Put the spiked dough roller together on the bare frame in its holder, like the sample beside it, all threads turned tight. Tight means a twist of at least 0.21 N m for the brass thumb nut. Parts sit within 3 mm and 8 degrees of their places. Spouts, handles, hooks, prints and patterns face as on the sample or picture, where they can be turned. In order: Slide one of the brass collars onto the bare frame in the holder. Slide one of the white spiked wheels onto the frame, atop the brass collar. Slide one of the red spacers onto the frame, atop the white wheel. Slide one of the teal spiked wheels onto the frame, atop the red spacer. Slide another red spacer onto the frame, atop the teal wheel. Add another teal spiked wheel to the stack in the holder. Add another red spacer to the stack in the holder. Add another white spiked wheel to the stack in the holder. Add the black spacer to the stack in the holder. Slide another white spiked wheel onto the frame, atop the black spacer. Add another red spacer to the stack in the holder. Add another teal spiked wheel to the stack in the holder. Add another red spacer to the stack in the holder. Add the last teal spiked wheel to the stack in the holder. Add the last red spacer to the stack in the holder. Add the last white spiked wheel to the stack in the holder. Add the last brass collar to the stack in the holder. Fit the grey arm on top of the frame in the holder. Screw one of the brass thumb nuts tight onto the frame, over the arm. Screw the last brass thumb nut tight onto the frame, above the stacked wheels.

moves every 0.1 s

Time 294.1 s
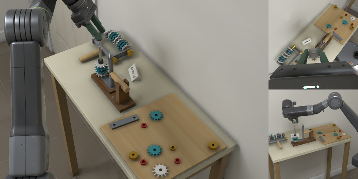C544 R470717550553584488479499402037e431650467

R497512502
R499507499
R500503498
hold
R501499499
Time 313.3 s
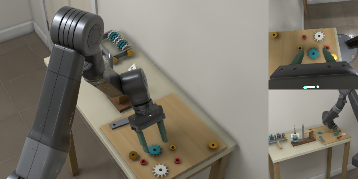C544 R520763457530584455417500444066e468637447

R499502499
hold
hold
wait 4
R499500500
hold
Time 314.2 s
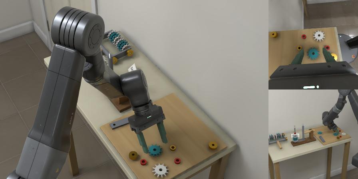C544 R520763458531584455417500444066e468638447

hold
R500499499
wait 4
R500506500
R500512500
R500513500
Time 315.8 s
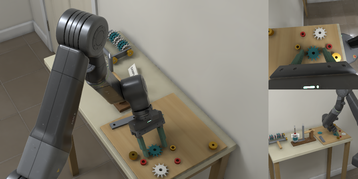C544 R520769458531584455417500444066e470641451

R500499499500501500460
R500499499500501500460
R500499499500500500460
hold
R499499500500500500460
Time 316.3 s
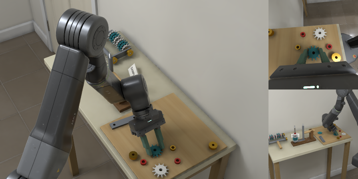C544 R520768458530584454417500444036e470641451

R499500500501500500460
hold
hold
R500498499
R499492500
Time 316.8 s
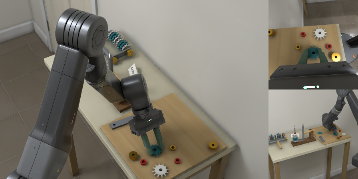C544 R520768458530584455417500444034e470641450

R496482505500499500500
R492475513500498500500
R487471523500496500500
R483470531499494500500
R481470535500493500500
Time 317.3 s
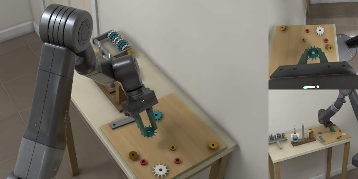C544 R513754470534584457421500438034e461635447

R480472537500492500500
R480472537500491500500
R480473537500490500500
R480473538500489500500
R480474538500489500500
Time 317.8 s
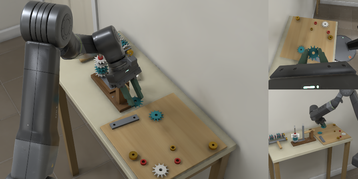C544 R502739491541584464434500425034e450632446

R480474538500489500500
R480474538501488500500
R479474539501488500500
R479475539500488500500
R480476539500488500500
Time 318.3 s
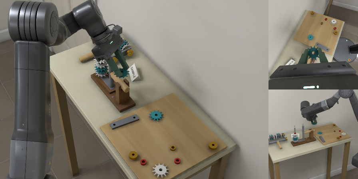C544 R490725512548584474453500412034e442633449

R480476539500489500500
R479477539500490500500
R478479541501490500500
R478482541501490500500
R478487541500491500500
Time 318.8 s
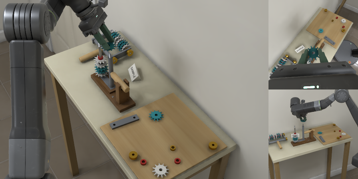C544 R478714535552584484471500404034e436639456

R479494539500492500500
R481502535501494500500
R486509526501496500500
R491514517500497500500
R495515508
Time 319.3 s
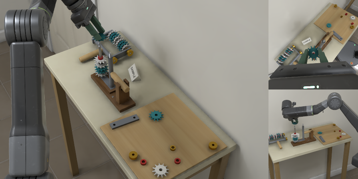C544 R470718551553584488479499402034e431650467

R498512502
R500507499
hold
R500501498
hold
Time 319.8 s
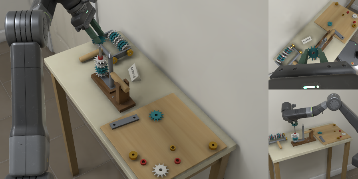C544 R470721551553584488479499402034e430652469

hold
R501498499
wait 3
R500499498
R500499497
hold
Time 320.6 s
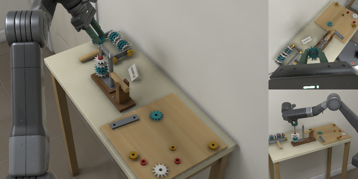C544 R470721551553584488479499402034e430652468

hold
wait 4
R500501499
R500504499
R500508499
R500511499
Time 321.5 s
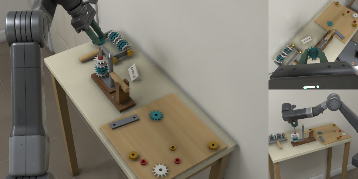C544 R470723551553584488479499402034e430652469

R500513499
R500514498
R500517498
R501520499
R501522499
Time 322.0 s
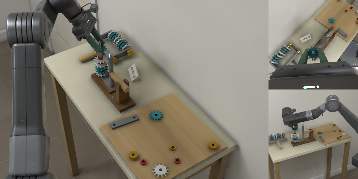C544 R470733551553584488479499402034e430655471

R500521498
R500516498
R500510499
R500504499
hold
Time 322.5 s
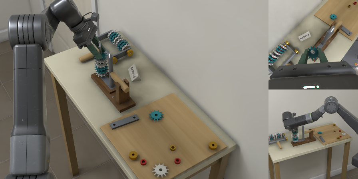C544 R470741551553584488479500402034e430658473

R500499498
hold
hold
R500499499500500500511
hold
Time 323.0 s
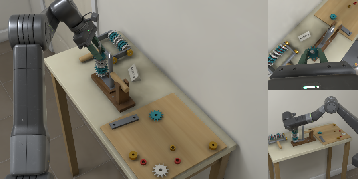C544 R470741551553584488479499402034e430658473

hold
hold
R501499498
hold
R500497499
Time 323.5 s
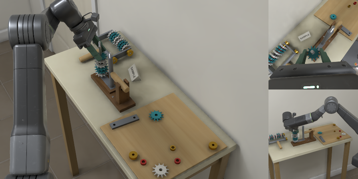C544 R470741551553584488479499402045e430658473

R498491499
R497483500
R499473500
R503467499
R510467492501502500500
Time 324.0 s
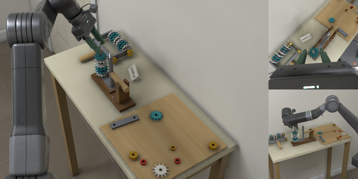C544 R469730551553584488479500402045e430655471

R515472482500503500500
R517478469500504500500
R517484458500505500500
R518491451500505500500
R517497449500506500500
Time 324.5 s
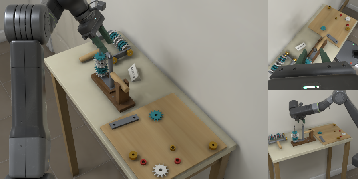C544 R478720534552584485472500404045e435640458

R516502448500507500500
R515505448500507500500
R515508448500507500500
R515511448500508500500
R515514449499508500500
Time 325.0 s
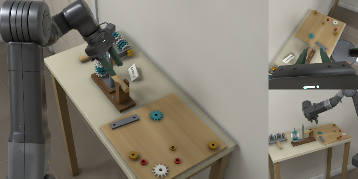C544 R487724506550584478459500409045e440628442

R516516451499508500500
R516518452500508500500
R516519452500508500500
R516521453500507500500
R516523454500507500500
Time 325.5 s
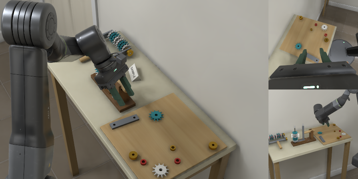C544 R496734481546584471446500416045e445624434

R516525455500507500500
R516526456500507500500
R515527457500506500500
R515527459500505500500
R514527462500505500500
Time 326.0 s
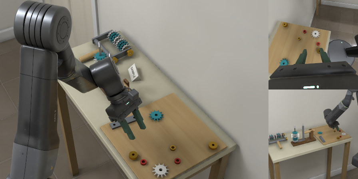C544 R505749457542584466437500423045e453625434

R512526467500504500500
R509524475500502500500
R506521482500501500500
R503515490
R501509496
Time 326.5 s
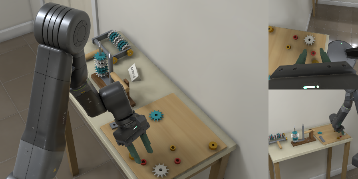C544 R510762445540584464433500425045e461629439

R500505499
hold
hold
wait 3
R499500500
hold
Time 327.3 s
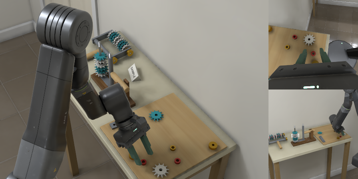C544 R510763445540584464433500425045e462630440

hold
R500499500
hold
hold
hold
R500506499
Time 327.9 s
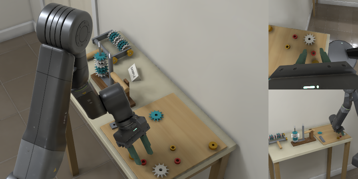C544 R510763446540584464434500425045e462630440

R500512500
R500514500
R500511500
R500506499
hold
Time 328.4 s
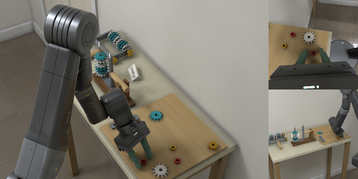C544 R511769446540584464433500425045e465634445

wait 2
R499499499500500500460
R499499499500500500460
R500500500500500500460
R500500500
hold
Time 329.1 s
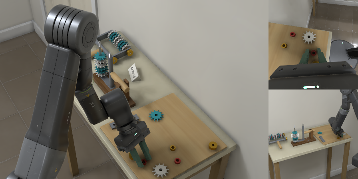C544 R511769446540584464433500425019e465635445

R499499499500500500471
hold
hold
R500496500
R499489500
R497481506
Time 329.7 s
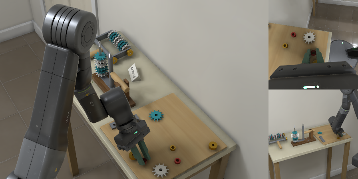C544 R510767446540584464433500425018e464633443

R493474516500499499500
R489471527500497499500
R486470535500496500500
R485471540500495500500
R484472542500494500500
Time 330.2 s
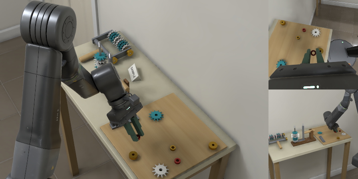C544 R504752462543584466438500422018e452627438

R484473542500494500500
R484473542500494500500
R484474543500493500500
R484474543500492500500
R484475543500492500500
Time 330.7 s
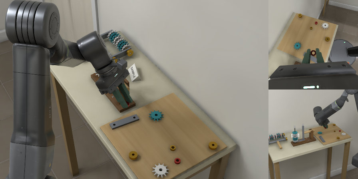C544 R495737486547584472449500414018e444627439

R484475543500492500500
R484475543501492500500
R483475543501492500500
R483476544500492500500
R484477544500493500500
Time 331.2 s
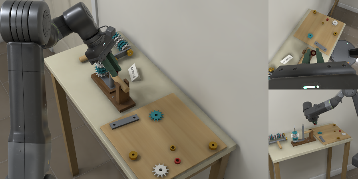C544 R486724510551584479462500407018e439630445

R484478544500493500500
R483479545501493500500
R483482546501493500500
R483486546500494500500
R483493544500495500500
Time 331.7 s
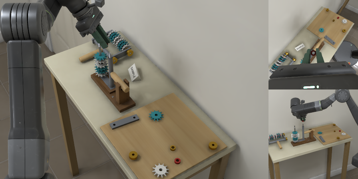C544 R476714536552584485474499403018e434639457

R484501539501495500500
R488508530
R493514520501498500500
R496516511
R499512503500499500500
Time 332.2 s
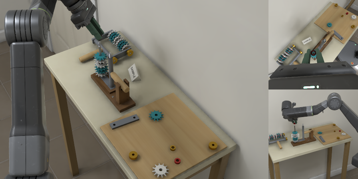C544 R470719551553584488479500402018e431651468

R500508499
hold
R500501499
hold
hold
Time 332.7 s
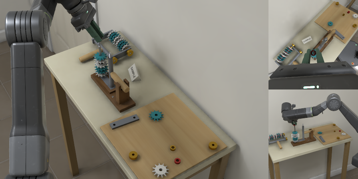C544 R470722551553584489480500402018e430652469

hold
hold
hold
R501498497
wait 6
R500502498
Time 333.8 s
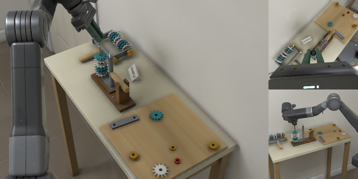C544 R470722551553584489480500402018e431652469

R500504498
R500507498
R500510499
R500512499
R500513498
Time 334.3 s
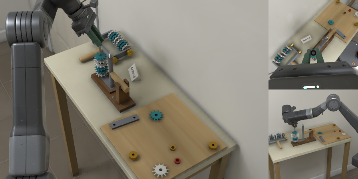C544 R470727551553584488479500402018e430653469

R500515498
R500517499
R500519499
R500519498
R501515498
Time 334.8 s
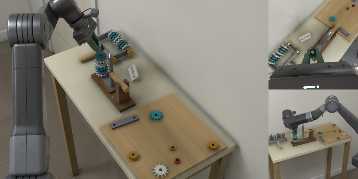C544 R470737551553584488480500402018e430656472

R501510499
R500504499
hold
hold
hold
R500499498500500500540
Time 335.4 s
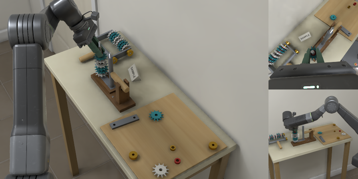C544 R470739551553584489480500402018e430657472

R500499498500500500540
R500499499500500500540
R501499499501500500538
hold
R500498498500500500500
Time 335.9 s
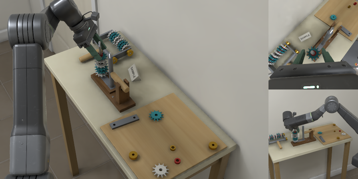C544 R470739551553584489480500402066e430657472

hold
R500499499
R500498499
R499492498
R498485497
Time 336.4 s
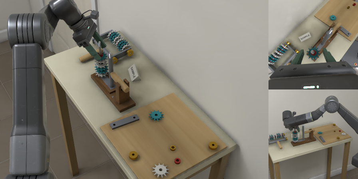C544 R469737551553584489480500402066e430656472

R502477492500501500500
R509473485500504500500
R519471477500509500500
R526473471500514500500
R529482469500517500500
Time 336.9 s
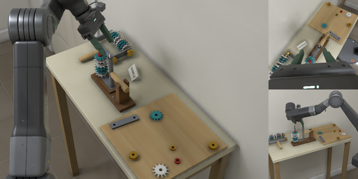C544 R478723540551584480464500407066e434648466

R527491470500518500500
R525500472500519500500
R524505473500519500500
R523510474500518500500
R521512476500518500500
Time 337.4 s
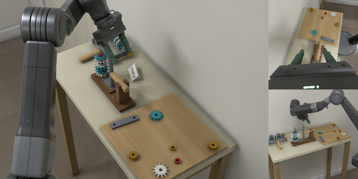C544 R492726526541584465434500424066e443646464

R519513478500518500500
R519515479500518500500
R518516479499518500500
R518517479499518500500
R518517480500518500500
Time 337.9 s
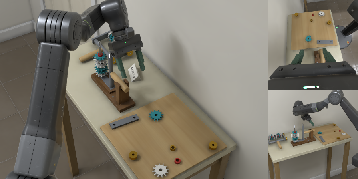C544 R502735516526584452413500451066e453650465

R518518480500518500500
R518519480500518500500
R518520480500518500500
R520522479500518500500
R521525478500518500500
